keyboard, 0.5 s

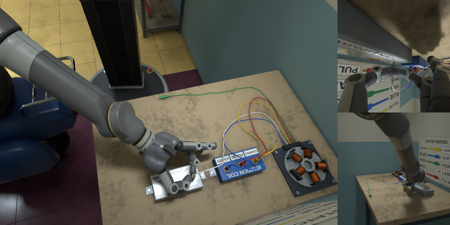R 96 616 123, 74 55 -37, 44 1 90, 4, tips 0 -15 158, 30 95 176, 0 12 161, -30 105 172. Camera 674, 4 88 48, 100 -4 0

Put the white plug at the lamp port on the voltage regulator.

> a1 f4 x4 thumb 0 3 -3 middle 0 -5 -5
